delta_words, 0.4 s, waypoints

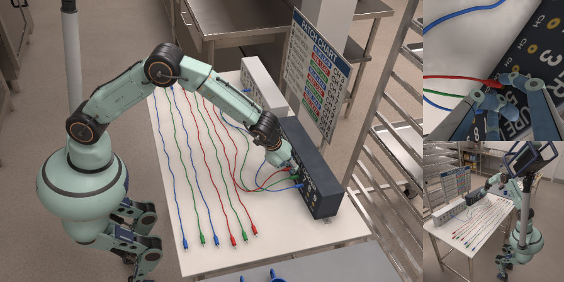R 271 980 908, 43 89 13, 85 -45 26, 29, tips 0 28 102, 18 8 144, -18 8 145. Base. Camera 1037, 0 68 73, 100 0 0

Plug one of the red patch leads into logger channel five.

R left 6 down 1 near 1 close 1t500500498i499501502m501501502 B500500500
